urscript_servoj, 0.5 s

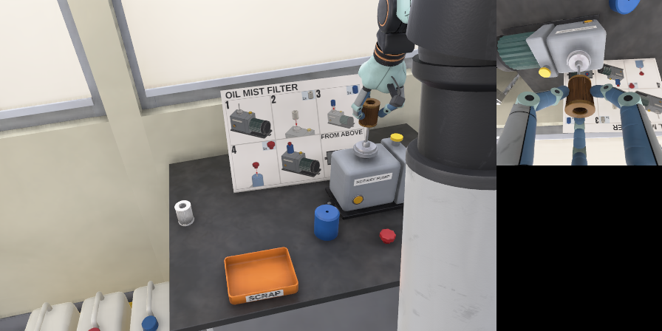R joints 14 7 95 4 46 -63, 526 -121 1021, 36 -7 -93, 64 74 19, 38, tips 0 -26 146, 24 14 146, -24 14 146. Torso joints 164. Base. Camera -129 333 1408, 80 -18 -57, -28 -96 -8
servoj([0.2394, 0.1262, 1.6528, 0.0729, 0.8035, -1.0949])
rq_move(186)
set_thumb([0.000, -0.026, 0.146])
set_index([0.024, 0.014, 0.146])
set_middle([-0.024, 0.014, 0.146])
set_torso([0.164])
set_base([0.000, 0.000, 0.0000])

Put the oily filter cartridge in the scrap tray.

servoj([0.2420, 0.1098, 1.6051, 0.0705, 0.8686, -1.0923])
rq_move(213)
set_thumb([0.000, -0.016, 0.143])
set_index([0.011, 0.006, 0.141])
set_middle([-0.012, 0.007, 0.141])
set_base([0.000, 0.000, -0.0001])
